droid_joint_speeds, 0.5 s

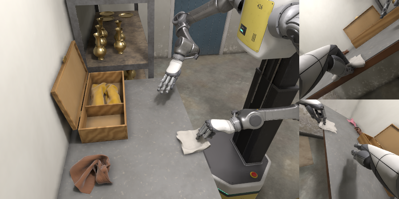R joints 42 46 -80 129 18 -57 51, 461 -35 68, 3 3 -100, 64 77 4, 39, tips 30 105 101, 29 155 105, 5 166 110, -19 156 105. L joints -35 13 -13 119 -25 -14 33, 404 301 11, 57 0 -82, -82 -1 -57, 0, tips 18 -45 135, 17 -61 136, 7 -47 72, -11 -44 64. Torso joints 788. Base. Camera 710 925 742, -9 -78 -61, -99 12 0

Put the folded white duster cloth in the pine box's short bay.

[0.00, 0.00, 0.00, 0.00, 0.00, 0.00, 0.00, 0.62, 0.000, 0.000, 0.000, 0.000, 0.000, 0.000, 0.000, 0.000, 0.000, 0.000, 0.000, 0.000, 0.00, 0.02, -0.01, 0.04, 0.01, -0.04, 0.01, 1.00, -0.002, 0.000, 0.000, 0.000, 0.000, 0.000, 0.000, -0.001, -0.007, 0.000, -0.003, -0.005, 0.000, 0.000, 0.000, 0.000]
